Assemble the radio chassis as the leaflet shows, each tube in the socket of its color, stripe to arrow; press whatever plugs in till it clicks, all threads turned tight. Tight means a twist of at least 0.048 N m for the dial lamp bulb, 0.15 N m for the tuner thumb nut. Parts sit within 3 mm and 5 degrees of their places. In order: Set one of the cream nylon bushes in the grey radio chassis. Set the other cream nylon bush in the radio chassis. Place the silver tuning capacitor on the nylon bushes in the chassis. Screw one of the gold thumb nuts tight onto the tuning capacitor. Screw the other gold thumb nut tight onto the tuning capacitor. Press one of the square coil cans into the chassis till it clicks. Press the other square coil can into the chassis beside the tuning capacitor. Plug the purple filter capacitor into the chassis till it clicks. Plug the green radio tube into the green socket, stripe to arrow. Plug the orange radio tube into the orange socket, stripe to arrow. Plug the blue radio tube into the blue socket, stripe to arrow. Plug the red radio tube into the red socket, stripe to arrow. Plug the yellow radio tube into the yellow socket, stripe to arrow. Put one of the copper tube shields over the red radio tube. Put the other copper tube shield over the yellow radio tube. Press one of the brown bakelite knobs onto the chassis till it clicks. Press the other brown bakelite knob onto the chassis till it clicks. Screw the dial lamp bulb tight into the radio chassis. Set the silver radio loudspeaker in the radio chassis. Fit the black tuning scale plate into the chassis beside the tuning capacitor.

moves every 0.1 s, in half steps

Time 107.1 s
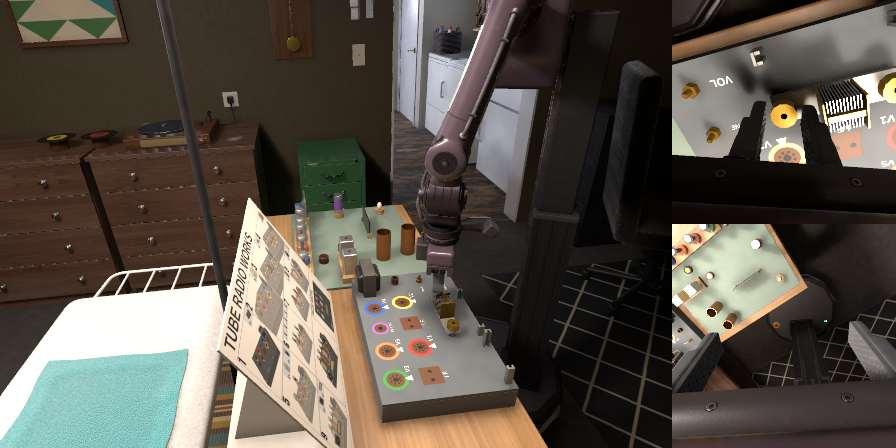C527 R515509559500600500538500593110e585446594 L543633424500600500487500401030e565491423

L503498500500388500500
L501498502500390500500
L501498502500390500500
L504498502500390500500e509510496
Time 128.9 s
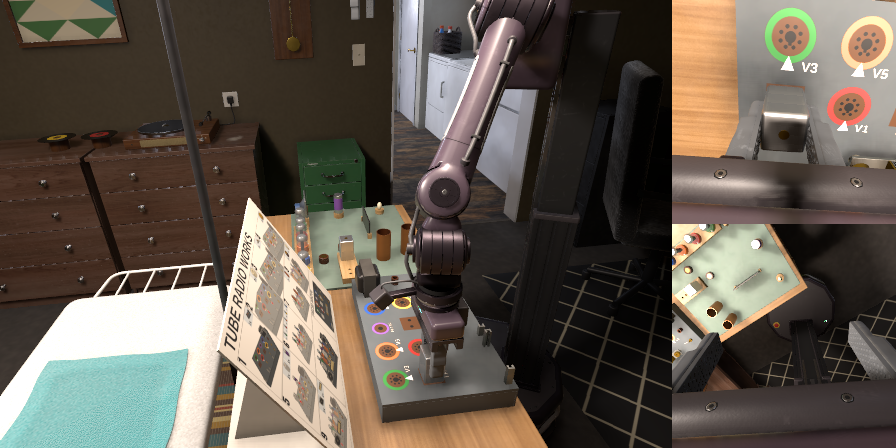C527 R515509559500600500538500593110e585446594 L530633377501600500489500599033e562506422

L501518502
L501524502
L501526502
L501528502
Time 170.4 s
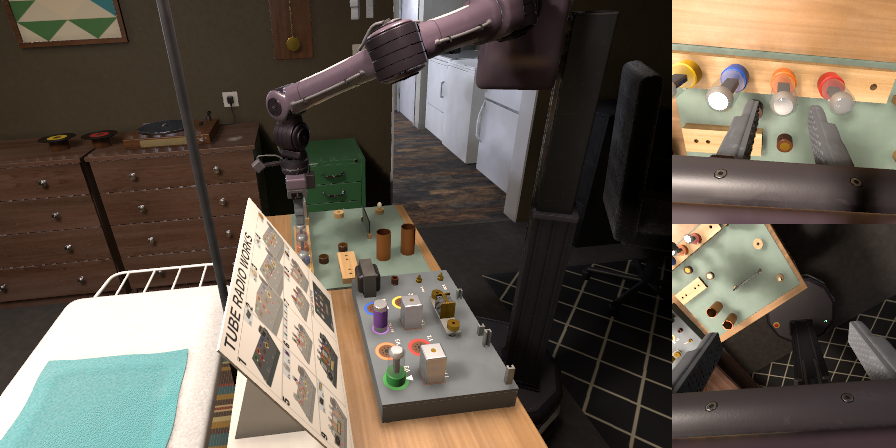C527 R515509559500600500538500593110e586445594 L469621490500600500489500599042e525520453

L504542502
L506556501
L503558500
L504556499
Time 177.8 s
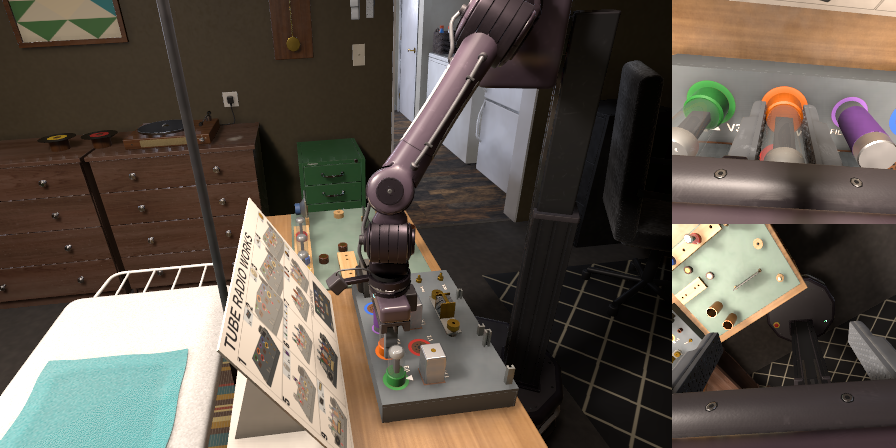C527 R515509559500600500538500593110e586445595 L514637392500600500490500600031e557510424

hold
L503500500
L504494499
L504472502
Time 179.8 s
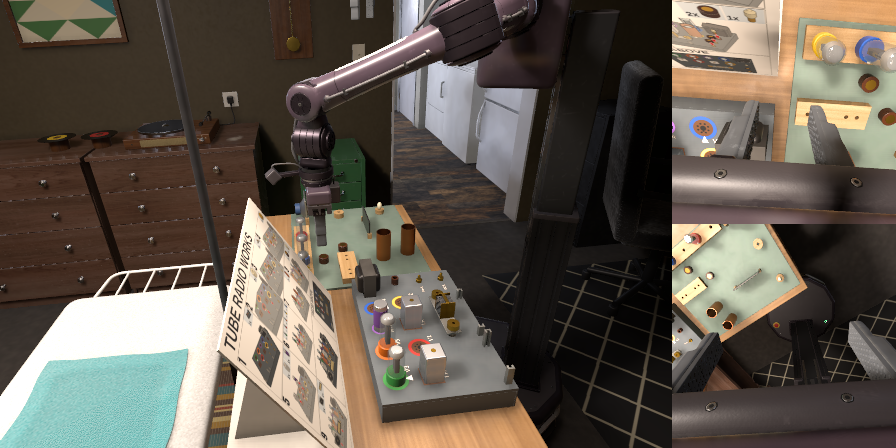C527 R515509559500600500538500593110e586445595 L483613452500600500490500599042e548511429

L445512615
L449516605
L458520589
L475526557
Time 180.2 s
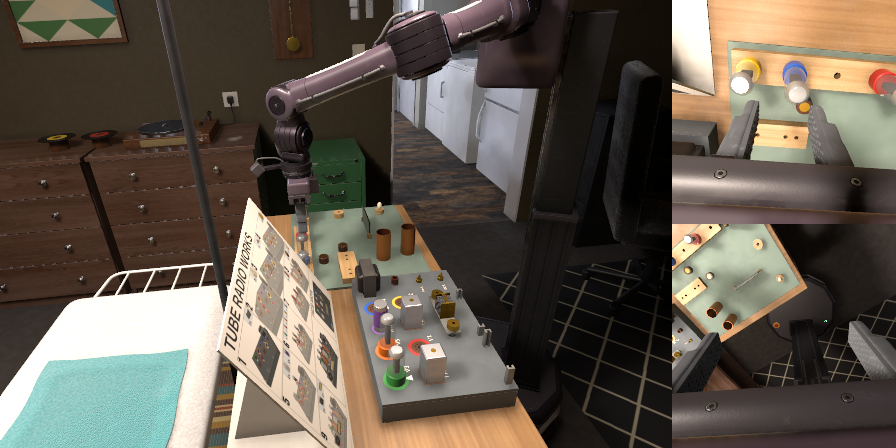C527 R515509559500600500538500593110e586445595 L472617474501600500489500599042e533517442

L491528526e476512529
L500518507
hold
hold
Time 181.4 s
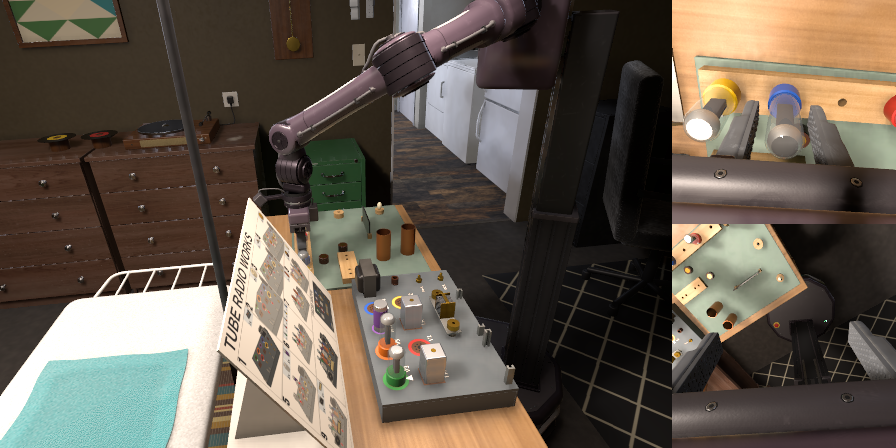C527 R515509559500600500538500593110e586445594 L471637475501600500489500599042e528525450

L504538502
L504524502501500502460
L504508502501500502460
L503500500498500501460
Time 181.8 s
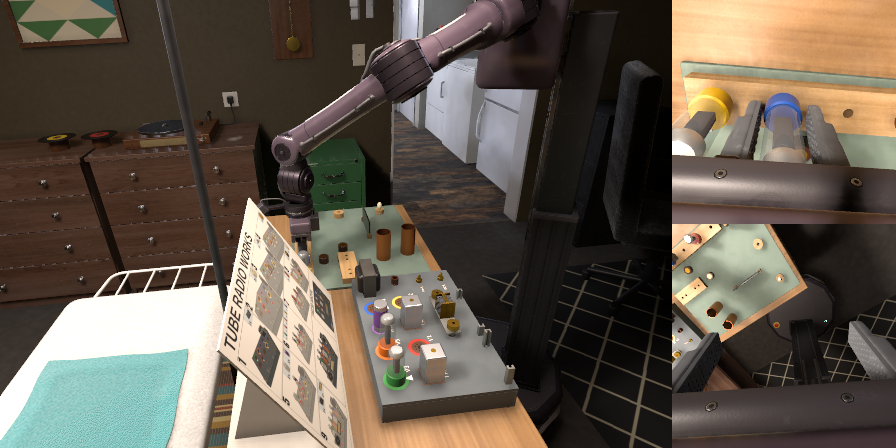C527 R515509559500600500538500593110e586445594 L471642475500600500489500599032e527529453

L503498500498500501462
hold
hold
L503494500
L503476500
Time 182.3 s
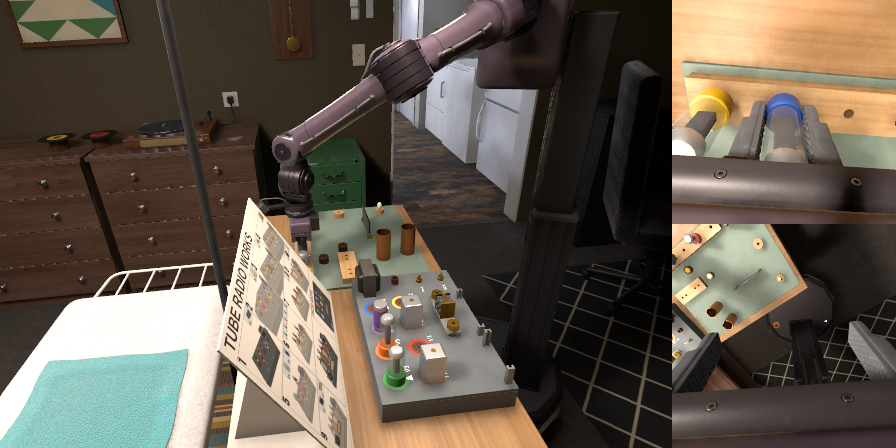C527 R515509559500600500538500593110e586445594 L471642475500600500489500599030e527529453

L503450500
L503422500e504462478
L506402498e507454473
L515398490
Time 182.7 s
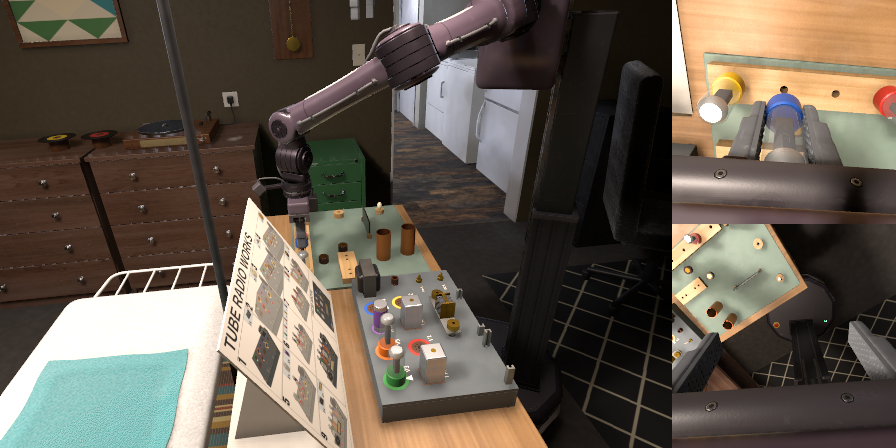C527 R515509559500600500538500593110e586445594 L471626475499600500489500599030e530521446

L526406474
L542430448
L557454425
L569476411
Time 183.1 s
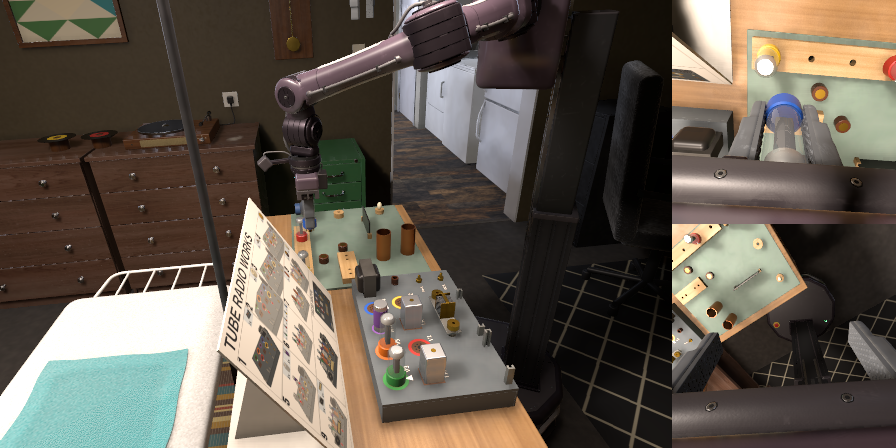C527 R515509559500600500538500593110e586445594 L479611464499600500489500599030e541513434

L575490405
L576498404
L575498405
L576498407
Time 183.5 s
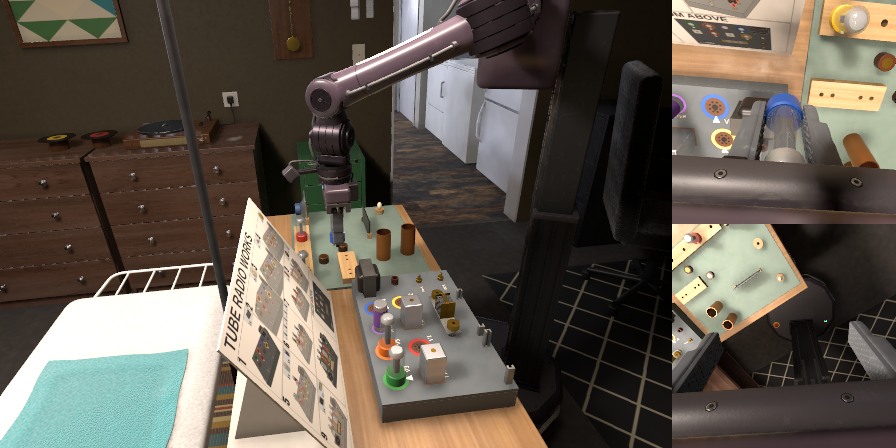C527 R515509559500600500538500593110e586445594 L495610442500600500489500599030e559507423

L573500409
L564508418e553484485
L553520433
L533542460500500500500
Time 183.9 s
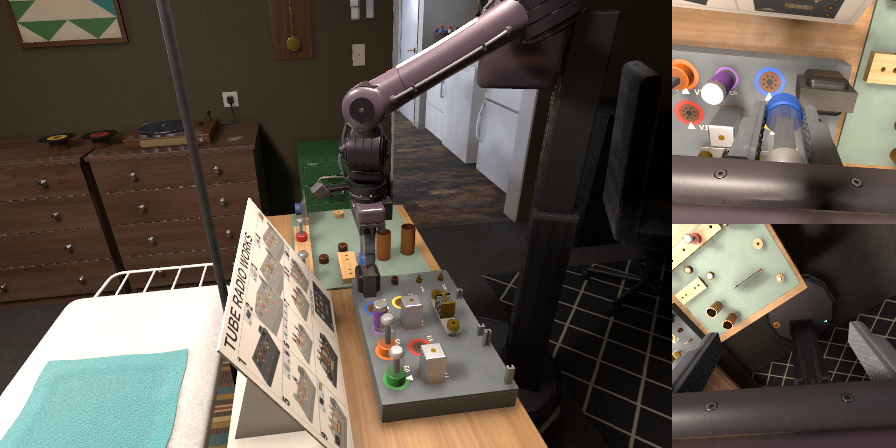C527 R516509559500600500538500593110e586445594 L509612424500600500489500599030e572502419

L518560480
L507558495
L503546500
L504526502
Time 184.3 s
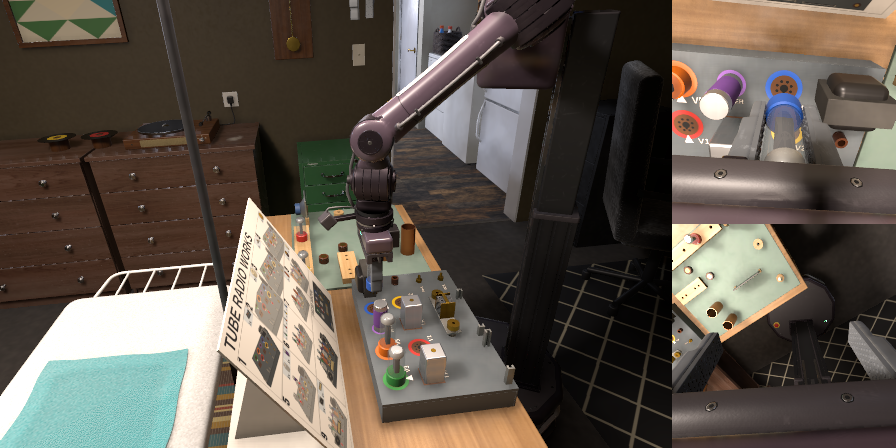C527 R515510559500600500538500593110e586445594 L510625422500600500490500599030e566504421

L506510501
hold
hold
hold
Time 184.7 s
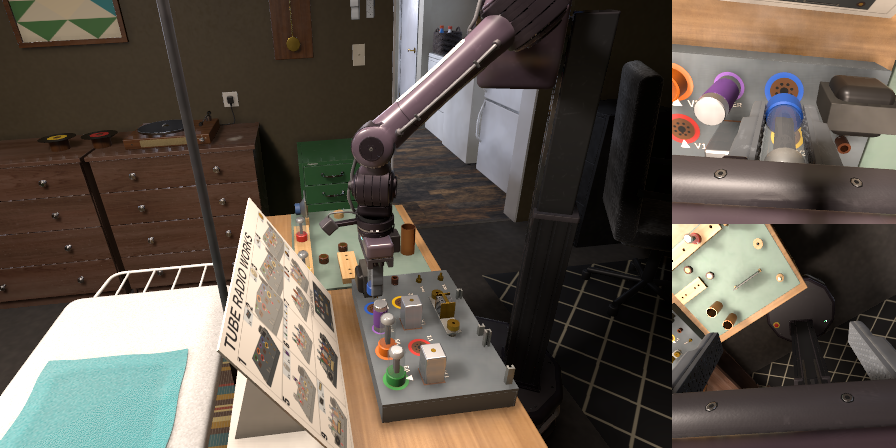C527 R516509559500600500538500593110e586445595 L511626422500600500490500599030e565504421

hold
hold
hold
L503512500
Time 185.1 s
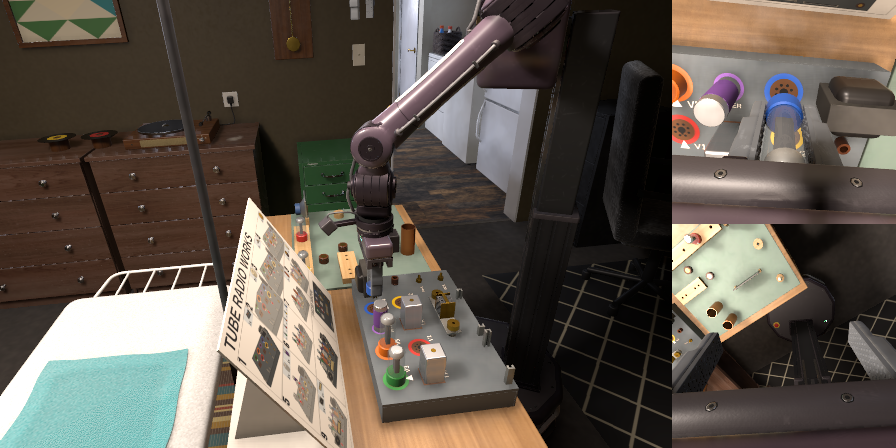C527 R515510559500600500538500593110e586445594 L511626422500600500490500599030e565504421

L503526500
L503530500
L503524500
L504518502
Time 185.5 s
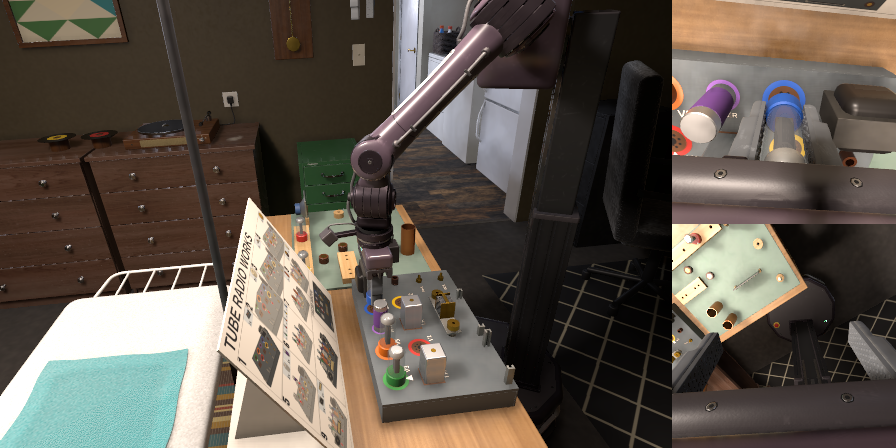C527 R515509559500600500538500593110e586445594 L511633421500600500489500599030e561507422

L504512502
hold
hold
hold
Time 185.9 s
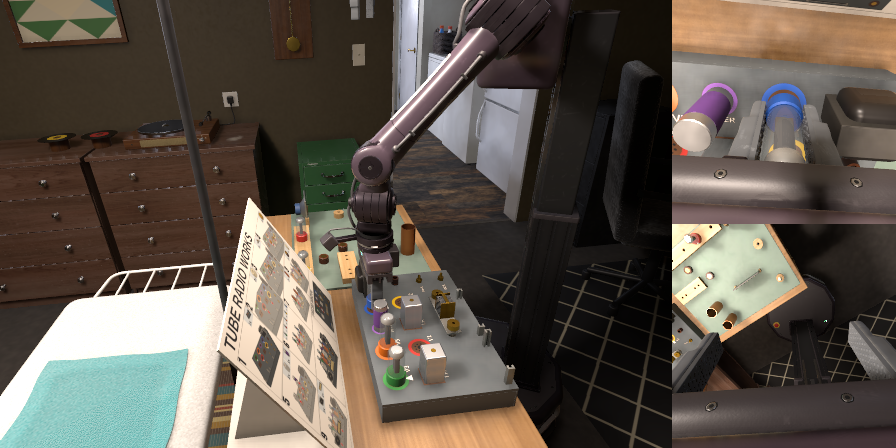C527 R515509559500600500538500593110e586445595 L511634422500600500490500599030e560507423

hold
L501508502
L501516502
L503520500
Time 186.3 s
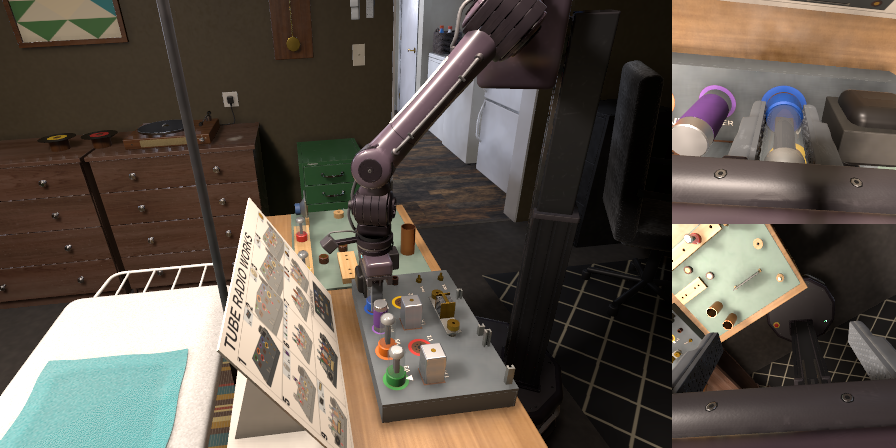C527 R515509559500600500538500593110e586445594 L511636422500600500490500599030e559508423

L503518500
L501522502
L501526502
L501528502
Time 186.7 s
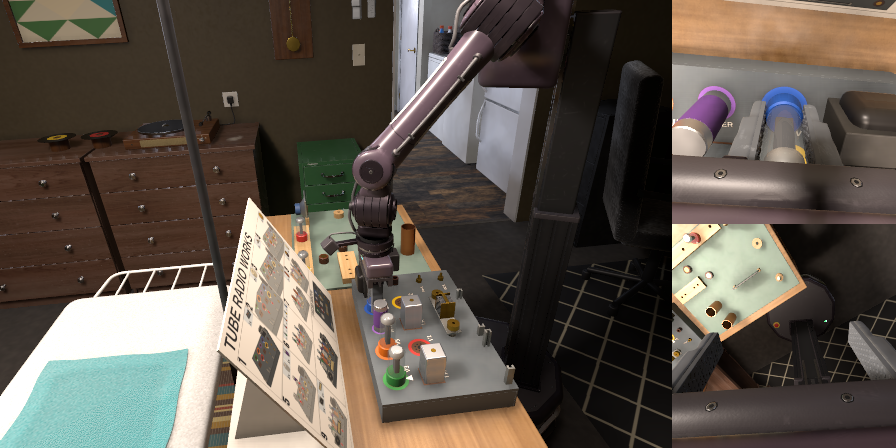C527 R516509560500600500538500593110e585445594 L511637422500600500489500599030e558509424

L501526502
L501516502
L501504502
L501500502
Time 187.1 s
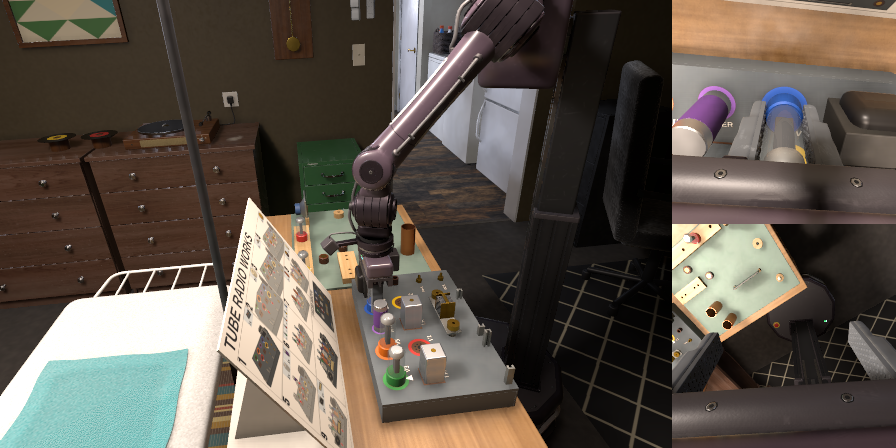C527 R515510559500600500538500593110e585446593 L511637422500600500489500599030e558509423

L501496502
hold
hold
hold
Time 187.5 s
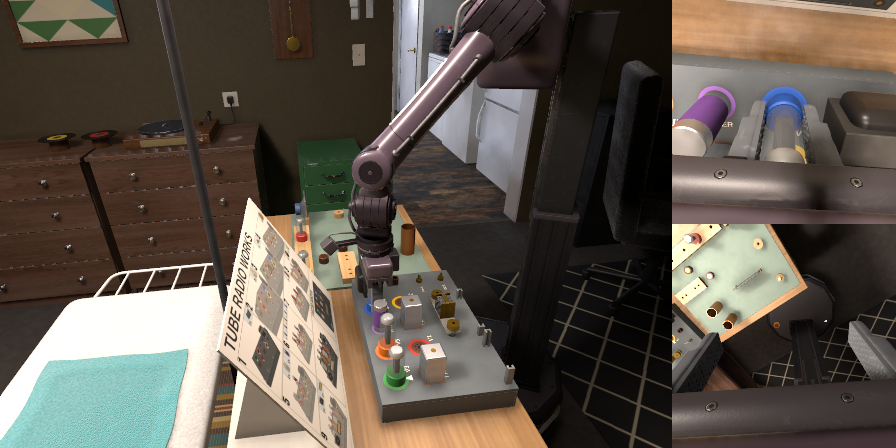C527 R515509559500600500538500593110e586445594 L511637422500600500489500599030e559508423

hold
hold
L501494502
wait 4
L501498502
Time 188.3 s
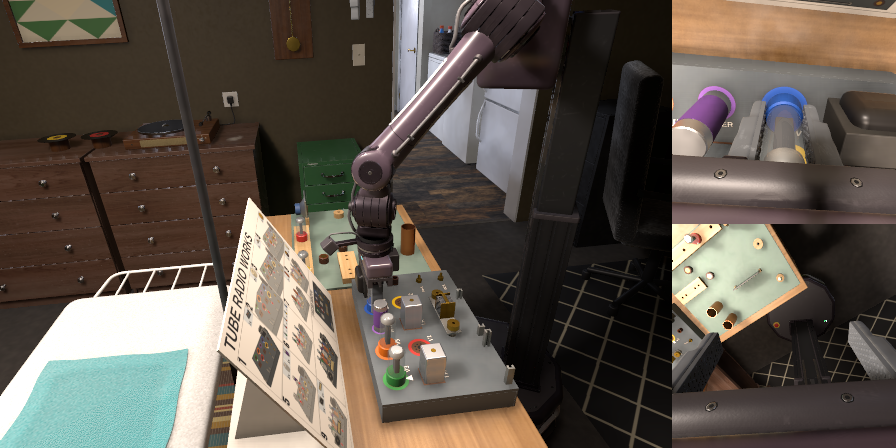C527 R515509559500600500538500593110e586445595 L511637422500600500489500599030e559508423

L501500502500500500512
hold
hold
hold
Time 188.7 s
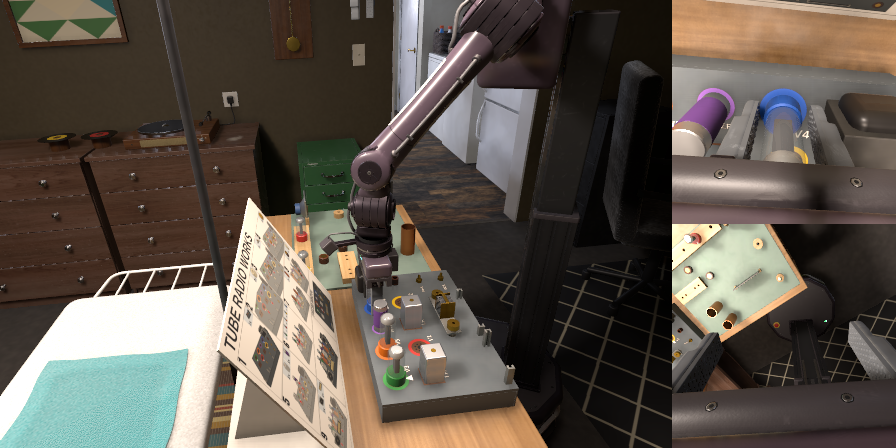C527 R515509559500600500538500593110e586445594 L510637422500600500489500599042e558508423

L506496501
L506474501
L504448502
L504422502
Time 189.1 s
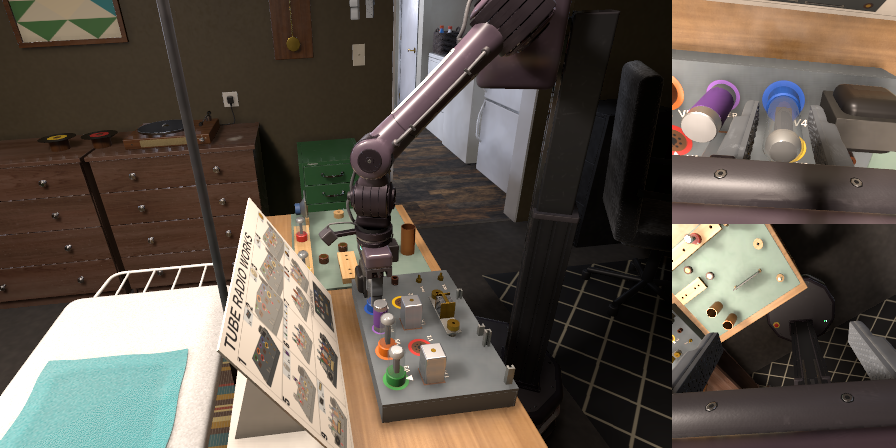C527 R515509559500600500538500593110e586445595 L511629422500600500489500599042e562506422

L504406502e548480485
L504406502e546486489
L499418508
L486442532
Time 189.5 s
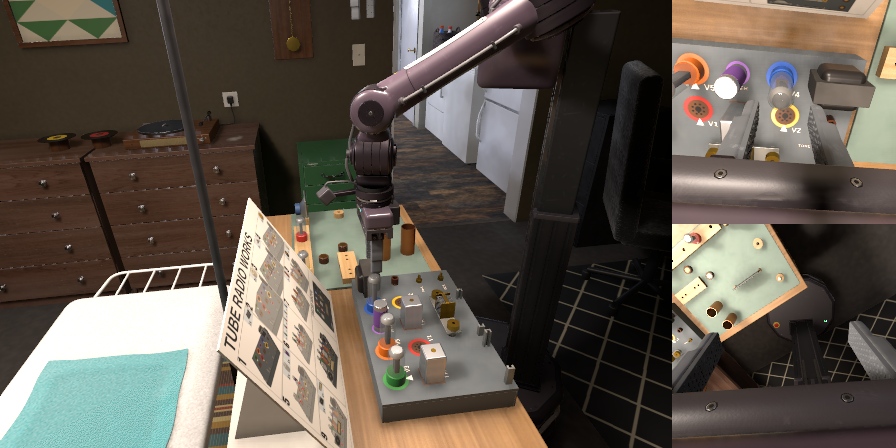C527 R516509559500600500538500593110e586445594 L510611423500600500489500599042e573501419

L471464560
L456486590
L446502610
L441510618
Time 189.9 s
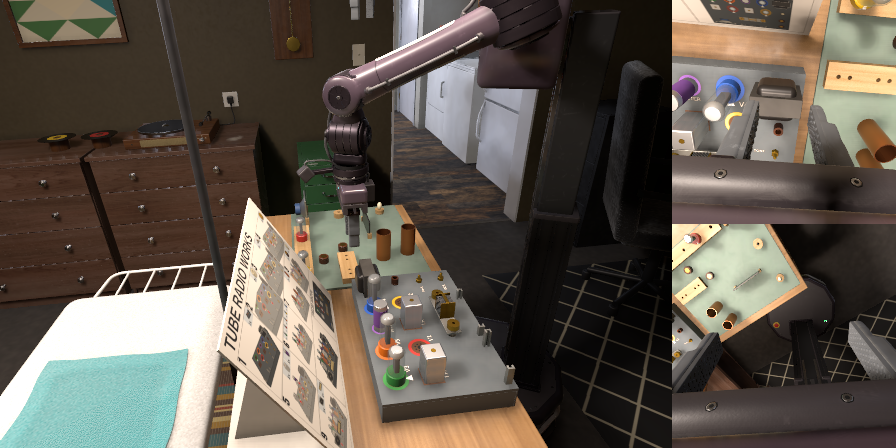C527 R515510559500600500538500593110e586445594 L499609443500600500490500599042e564505421

L443514617
L445516615
L446518614
L446516617
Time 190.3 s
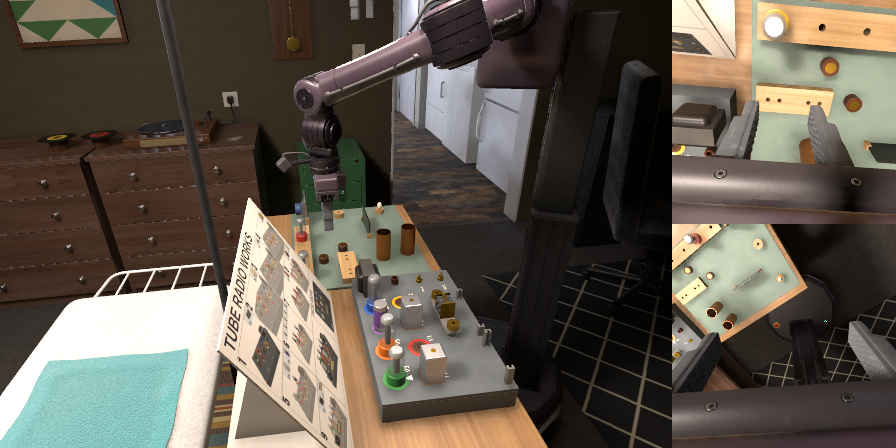C527 R515509559500600500538500593110e586445594 L486613469500600500489500599042e545512431

L446516617e415526573
L443516617e415528587
L441514613e426526592
L451522606
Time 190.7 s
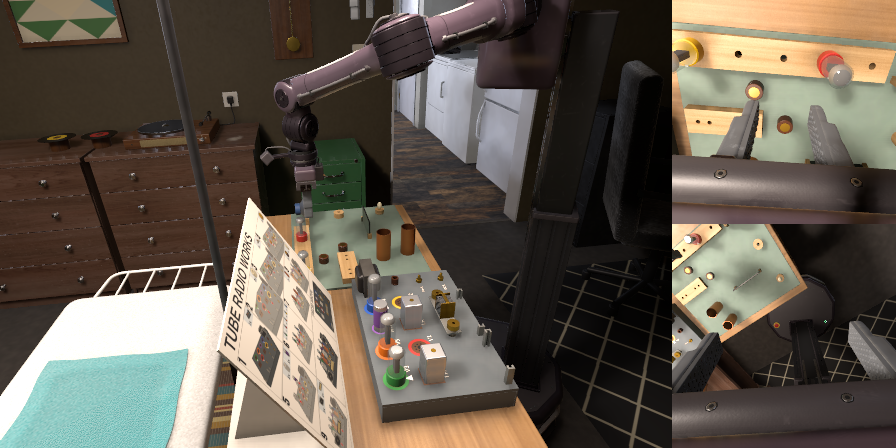C527 R515510559500600500538500593110e586445594 L473617494501600500489500599042e527518449

L456522590
L475528557
L491530526
L500518507
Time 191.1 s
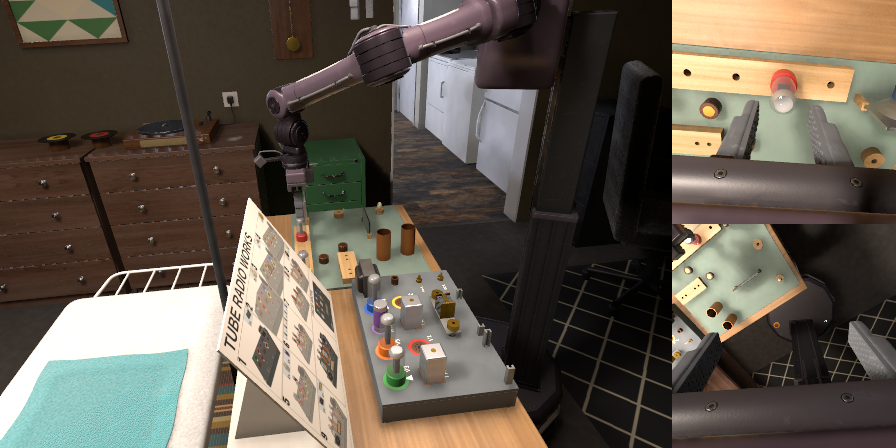C527 R515509559500600500538500593110e586445594 L468624505501600500489500599042e520523463

hold
L504498499
hold
L504502502
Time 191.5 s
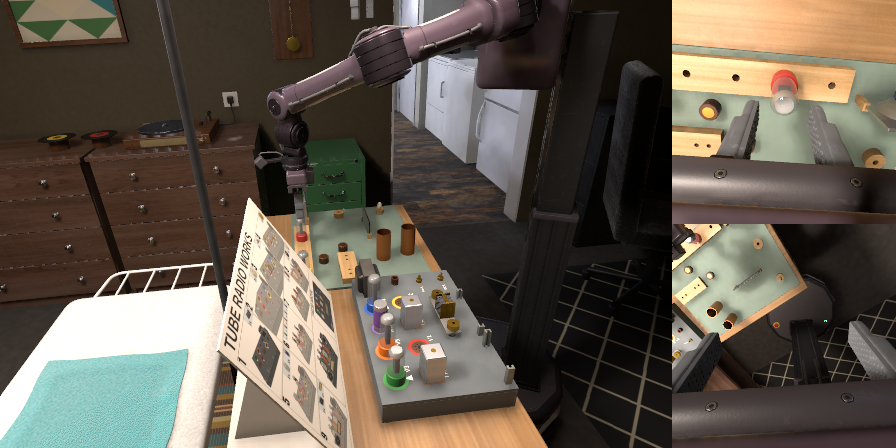C527 R515509559500600500538500593110e586445594 L468624505500600500489500599042e520523463

L502518503
L503534500
L503546500
L504552499
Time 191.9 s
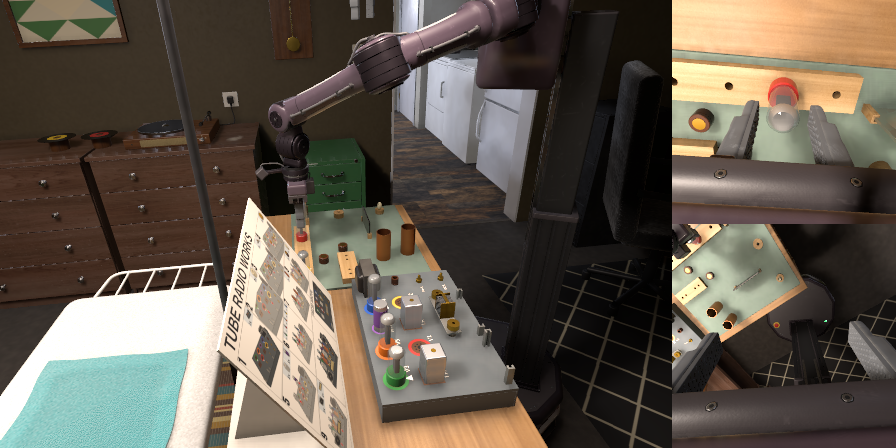C527 R515509559500600500538500593110e586445594 L468633505500600500489500599042e520527466

L503548500
L503540500
L504530502
L504518502501500502460
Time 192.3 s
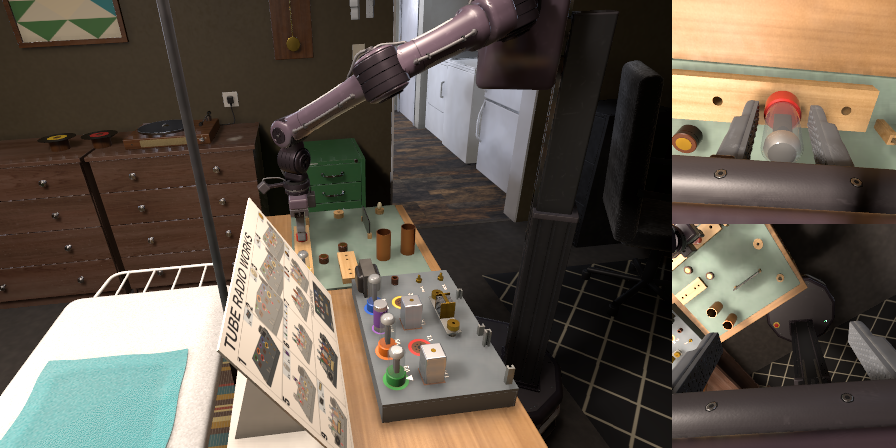C527 R515509559500600500538500593110e586445594 L468641505500600500490500599042e520532470

L504508499500500500460
L504500499500500500460
hold
L503496500498500501469
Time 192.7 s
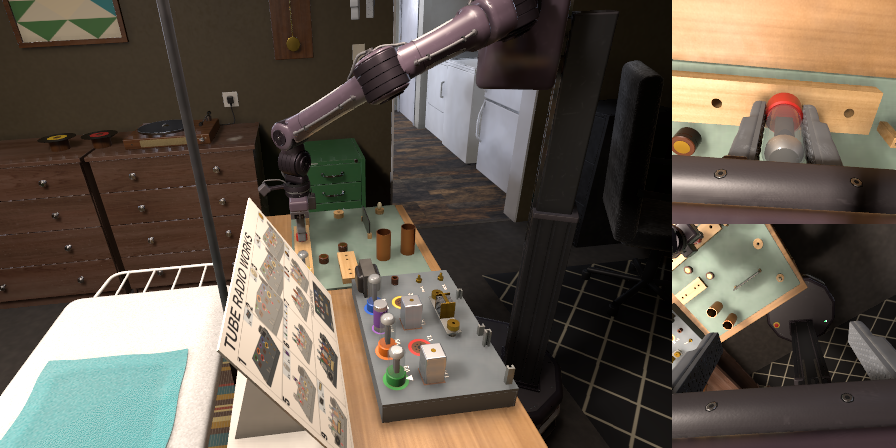C527 R515509559500600500538500593110e586445594 L468642505500600500489500599030e520532470

hold
L504494502
L504474502
L503450500e498470484
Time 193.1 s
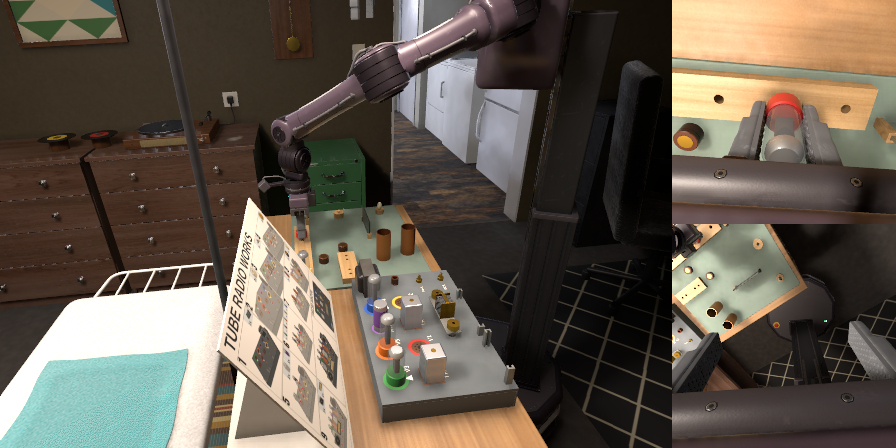C527 R515509559500600500538500593110e586445594 L468638505500600500489500599030e520531469

L508422497
L519402492
L540402477
L561416459
